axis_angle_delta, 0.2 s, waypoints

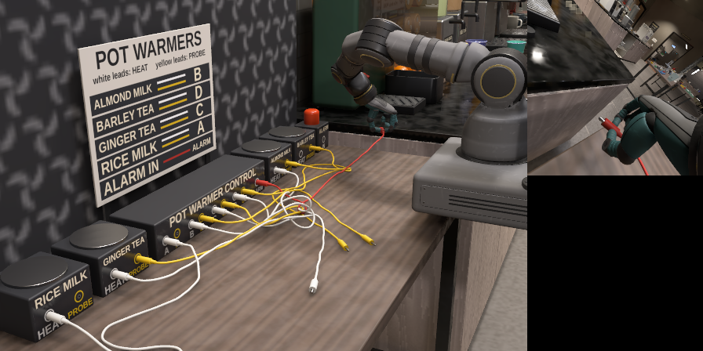R 404 -332 874, 4 -10 -99, -90 -43 0, 1, tips 15 29 90, 16 47 92, 6 38 52. Base. Camera -131 1318 1358, 46 -82 -33, -88 -48 -2

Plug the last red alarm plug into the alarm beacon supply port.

position: 0.0 0.0 0.0; gripper: 0.0; thumb: 0.2 1.6 -0.9; index: 0.3 -1.6 -1.2; middle: 0.0 0.0 0.0
